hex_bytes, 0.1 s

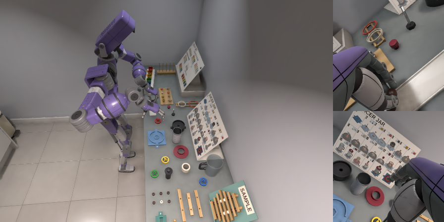R -46 877 795, 0 100 0, 100 0 9, 96, tips 15 -12 123, 21 106 124, 4 106 125, -13 107 122. L -69 1165 1252, 0 100 0, -100 0 3, 12, tips 15 -32 124, 24 -58 125, 7 -60 126, -10 -41 60. Base. Camera 2070, 3 72 69, 100 -4 0

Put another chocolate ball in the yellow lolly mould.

8008008008008008000008008008008008008008008008008008008007F27F97AE800800800FFF800800800800800800800800800800800800800800800
